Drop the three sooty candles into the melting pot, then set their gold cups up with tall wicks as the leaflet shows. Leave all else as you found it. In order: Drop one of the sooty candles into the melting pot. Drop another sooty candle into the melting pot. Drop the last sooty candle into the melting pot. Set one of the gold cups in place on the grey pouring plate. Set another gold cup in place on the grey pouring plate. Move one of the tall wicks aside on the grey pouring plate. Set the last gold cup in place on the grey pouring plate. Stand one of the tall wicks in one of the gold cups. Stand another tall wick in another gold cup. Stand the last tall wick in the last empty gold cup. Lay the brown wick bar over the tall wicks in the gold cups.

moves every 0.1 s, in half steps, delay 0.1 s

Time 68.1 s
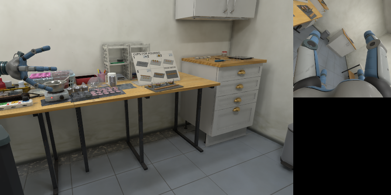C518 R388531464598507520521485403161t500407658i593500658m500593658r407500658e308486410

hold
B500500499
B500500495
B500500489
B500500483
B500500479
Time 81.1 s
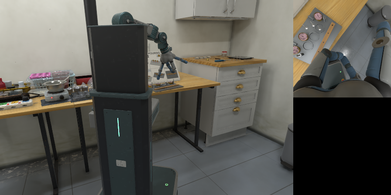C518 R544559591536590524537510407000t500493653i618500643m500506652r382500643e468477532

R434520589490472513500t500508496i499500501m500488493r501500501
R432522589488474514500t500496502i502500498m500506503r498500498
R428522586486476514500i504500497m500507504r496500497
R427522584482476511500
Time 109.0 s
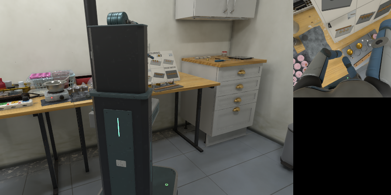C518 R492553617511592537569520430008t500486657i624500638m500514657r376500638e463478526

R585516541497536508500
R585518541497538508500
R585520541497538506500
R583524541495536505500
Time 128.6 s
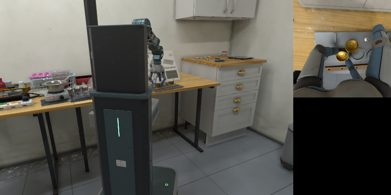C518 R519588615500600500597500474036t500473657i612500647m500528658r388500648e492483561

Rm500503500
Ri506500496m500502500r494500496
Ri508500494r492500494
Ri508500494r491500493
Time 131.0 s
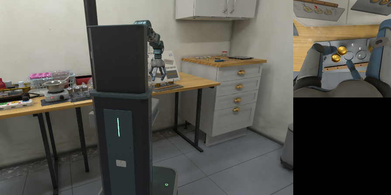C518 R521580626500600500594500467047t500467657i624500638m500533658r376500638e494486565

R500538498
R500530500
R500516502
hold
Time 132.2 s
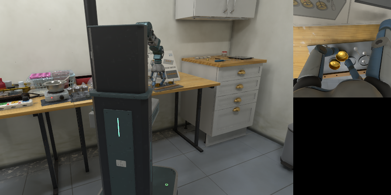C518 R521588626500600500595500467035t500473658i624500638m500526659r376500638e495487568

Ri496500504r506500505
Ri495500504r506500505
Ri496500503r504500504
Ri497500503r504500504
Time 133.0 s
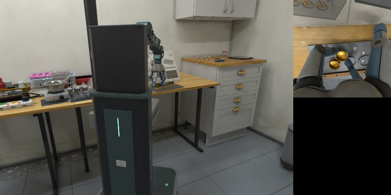C518 R521588626500600500595500467034t500472657i614500646m500526657r386500647e495487568

R549474483500478500500r502500501
R558500478500476502500i498500501r502500502
R541522484500484502500i501500499
R517524494500492500500
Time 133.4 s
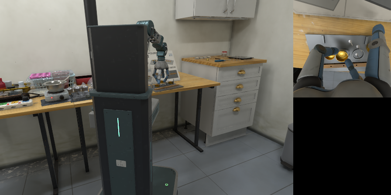C518 R529583622500600500598500479034t500472657i612500648m500526657r387500647e499486565

R504514499i499500500r497500498
Rr495500496
hold
hold
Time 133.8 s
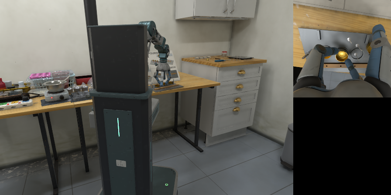C518 R531586622500600500599500483034t500472657i611500648m500526657r386500646e501486566

R500504500
R502508500
R502512500
R500512500t500502499m500497499
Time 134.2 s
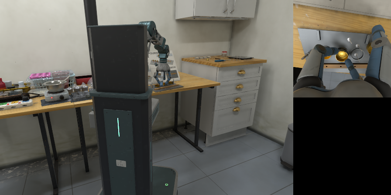C518 R531587622500600500598500483034t500472657i611500648m500526657r383500645e501487566

Rt500501500m500499500
R500502500t500499500m500501500
Rt500497500m500503500
Rt500496500m500504500
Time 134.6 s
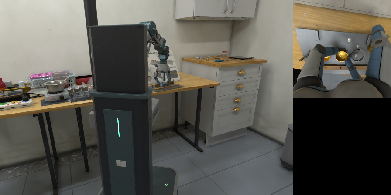C518 R531588622500600500598500483036t500472657i611500648m500526658r383500644e501487567

hold
Rt500499500i506500496m500503500r497500497
Ri508500494m500502500r495500495
Ri508500494r494500495
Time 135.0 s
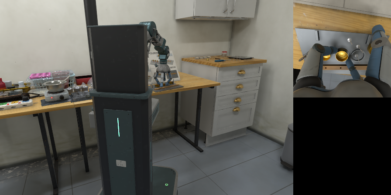C518 R531588622500600500598500483043t500468657i612500647m500530658r383500644e501487567

Ri507500495
Ri506500495
Rr499500499
hold
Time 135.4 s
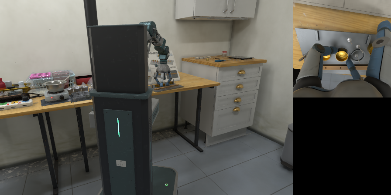C518 R531588622500600500598500483044t500468657i622500640m500531658r377500639e501487567

hold
R500480500i501500499
R502460500500496500500m500498499
R508452501500486500500t500503499i499500502m500494498r501500501
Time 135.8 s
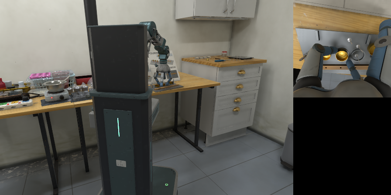C518 R531587622500600500598500483044t500468657i623500638m500531658r376500639e501487566

R514458502498476500500t500504500i501500500m500496500r499500499
R518470505498470500500t500501500i499500501m500497500r501500500
R520482503500468500500t500502499i496500503m500497499r502500502
R521492505500466500500t500504500i500500499m500497500r499500499
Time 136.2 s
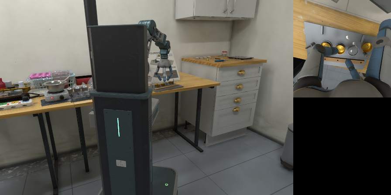C518 R533578622500600500600500498037t500471657i624500638m500527657r377500639e501485564

R520496503500466500500t500503501i502500498m500497501
R519498505500466500500t500503501i503500498m500497501
R519498505500466500500t500504500m500496500
R521500505500466500500t500505500m500495500
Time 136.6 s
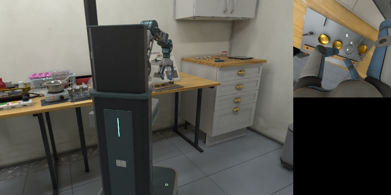C518 R538577623500600500597500523030t500475657i624500638m500524657r376500638e504486564

R519500505500466500500t500505500m500495500
R520500503500468500500t500505500m500496500
R518500503500470500500t500505500m500496500
R516500502500476500500t500502499m500497499r501500501
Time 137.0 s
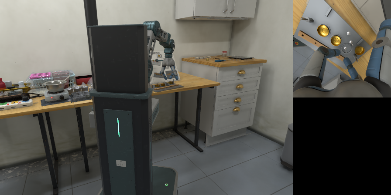C518 R542577624500600500589500546019t500481657i624500638m500519657r376500638e508487565

R510500501500482500500t500503499i497500503m500495498r503500503
R504500501t500501499i499500500m500498499r501500500
Rt500502500i498500502m500497499r502500502
Ri497500503r503500503
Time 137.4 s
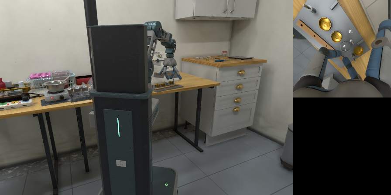C518 R544577624500600500582500558011t500484656i623500639m500514656r377500639e510487566

Rt500501500i496500504r504500504
Rt500498501i502500498m500503502r498500498
R497508506t500501500i502500498m500499500r498500498
R490522515500502500500i501500499m500499500r499500499
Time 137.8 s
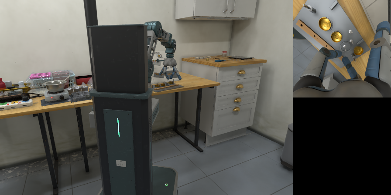C518 R544577624500600500582500558009t500485657i620500642m500513656r380500642e510487566

R487532518500504500500t500500501i502500498m500501501r498500498
R492536513t500499501
R497528506m500502501
R500514502
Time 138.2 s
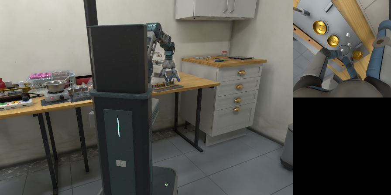C518 R542583627500600500583500556010t500485658i623500639m500514657r377500639e510489569

R498504500
hold
Rt500505500m500495500
hold
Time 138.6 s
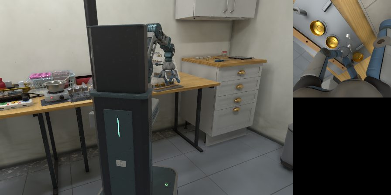C518 R542585627500600500583500556011t500485658i624500638m500515657r376500638e510490570

Rt500506500m500495500
Rt500506500m500495500
Rm500495500
Rt500501498i498500501m500497498r501500501
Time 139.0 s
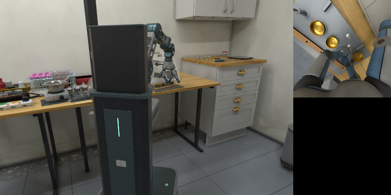C518 R542585627500600500583500556000t500491658i624500638m500510658r376500638e510490570

Ri497500503r503500503
Rt500501498i496500503r504500504
Ri497500503m500498499
R500496500i497500502m500499499r501500500
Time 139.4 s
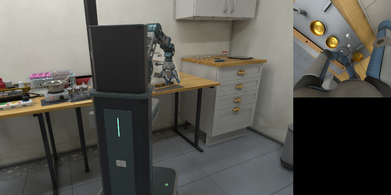C518 R542585627500600500583500556000t500491657i621500641m500509657r379500641e510490570

R496482499500496500500
R488466500500488500500
R478466499500476500500
R470476500500468500500
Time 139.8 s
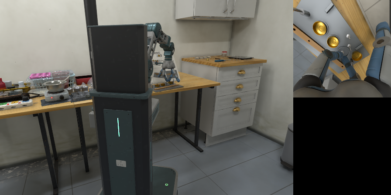C518 R541581627500600500581500559000t500491657i618500643m500510657r380500641e509488569

R465488501500464500500
R464494501500464500500
R464498501498464502500
R464500499498464502500
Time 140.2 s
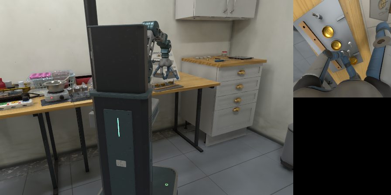C518 R534578627500600501564499577000t500491657i618500643m500510657r379500641e505486566

R464502499500464500500
R464502499500464500500
R466508499500464500500
R469518502500466500500
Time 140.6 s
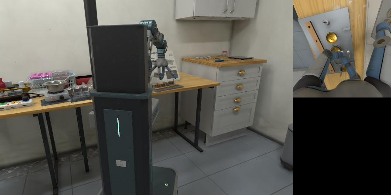C518 R526578627500600500541500591000t500491657i618500643m500510657r379500641e502485565

R476526500500476500500
R484530500500486500500
R494520499
R498508500500498502500
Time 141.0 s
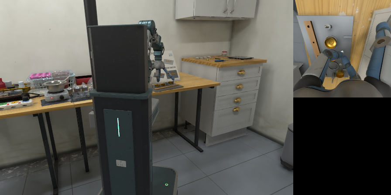C518 R521583627500600500523500597000t500491657i618500643m500510657r379500641e500485566

hold
R502500500500500500500
hold
hold
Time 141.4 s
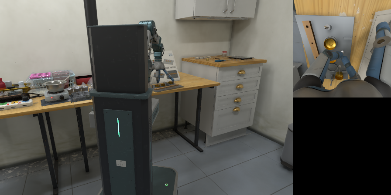C518 R521584627500600500522500598000t500491657i618500643m500510657r379500641e501486567

R500502500
R500504500t500501500m500498499
R500504500t500501500m500499500
Rt500499500m500501500
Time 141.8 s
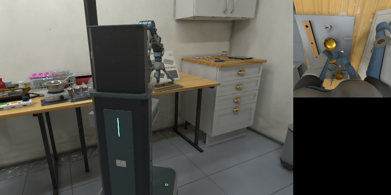C518 R521584627500600500522500598000t500491657i618500643m500510657r379500641e501486567

Rt500497500m500503500
Rt500496500m500504500
Rt500496500m500503500
Ri503500498r498500498
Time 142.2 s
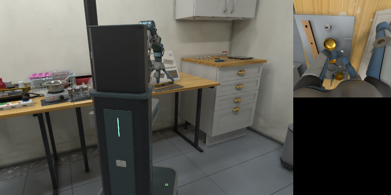C518 R521585627500600500522500598005t500489657i618500643m500512657r379500641e501486567

Rt500498500i504500497m500501500
Ri504500497r497500497
Ri503500497
hold
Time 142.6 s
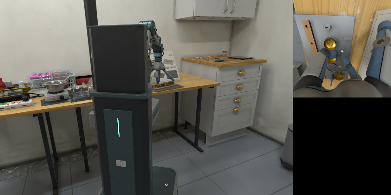C518 R521585627500600500522500597009t500486657i622500640m500514657r378500640e501486567

hold
R500482500
R504466501500498500500t500496500m500505500
R525462512500492500500
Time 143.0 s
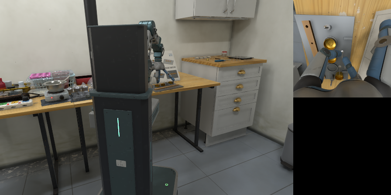C518 R521583627500600500522500598010t500486657i623500638m500514657r376500638e501486567

R549470524500484500500t500494500m500506500
R572482535500478500500t500492500m500508500
R579494538500474500500t500494500m500506500
R581502540500474500500t500491500m500510500
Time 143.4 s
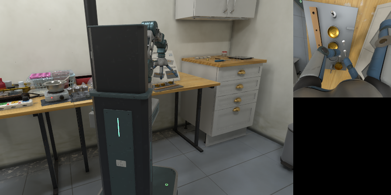C518 R530577632500600500512500599024t500479657i624500638m500521657r376500638e506487568

R577502538500474500500t500495500m500506500
R560500529500480500500t500493500m500508500
R540500518502488500500m500505500
R519500511502494498500
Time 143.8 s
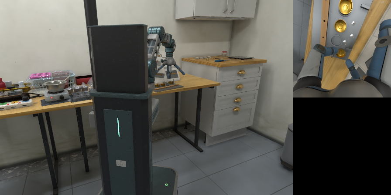C518 R546577639500600499494501600041t500470657i624500638m500530657r376500638e517495576

Rm500501500
hold
hold
hold
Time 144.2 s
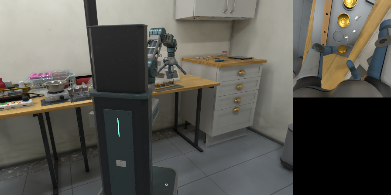C518 R548577641500600500491500600047t500467657i624500638m500533657r376500638e518496577

R500514500
R500530500500502500500
R500542500
R498544500500502500500
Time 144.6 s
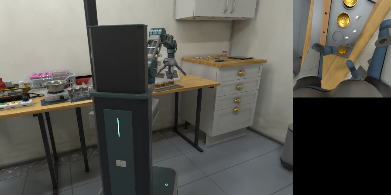C518 R548580641500600500492500600047t500467657i624500638m500533657r376500638e518497577

R500538500
R500530498
R500516498
hold
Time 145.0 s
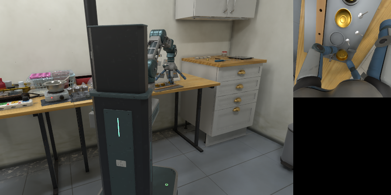C518 R548588641500600500493500600047t500467657i624500638m500533657r376500638e519499579

hold
Rt500504500m500495500
hold
Rt500504500m500495500
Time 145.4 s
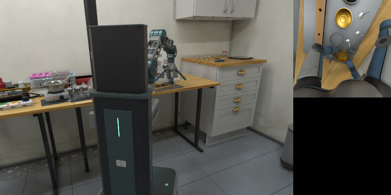C518 R548588640500600500493500600045t500468657i624500638m500532657r376500638e519499579

Rt500504500m500495500
Rt500504500m500495500
Rt500500501m500499500
Rt500502499i499500501m500495498r502500502
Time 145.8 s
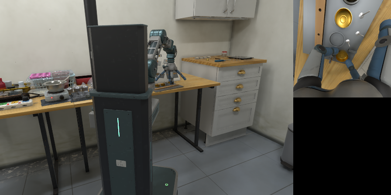C518 R548589640500600500493500600035t500473658i624500638m500527658r376500638e519499579

Ri498500502r505500505
Rt500505498i497500503m500494498r507500506
Ri496500504r506500505
Rt500504499i495500504
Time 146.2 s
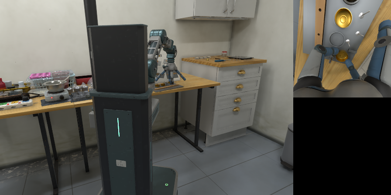C518 R548589640500600500493500600034t500473657i622500640m500526657r380500642e519499579

Ri493500505r504500503
Ri493500505
hold
R500488500r503500502
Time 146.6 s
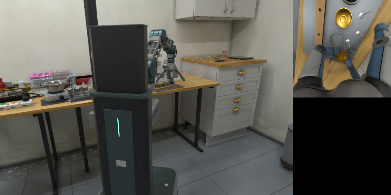C518 R548589640500600500493500600034t500473657i615500645m500526658r385500646e519499579

R500468500i498500502
R496460489500510500500
R485474467500522500500
R479488452500532500500
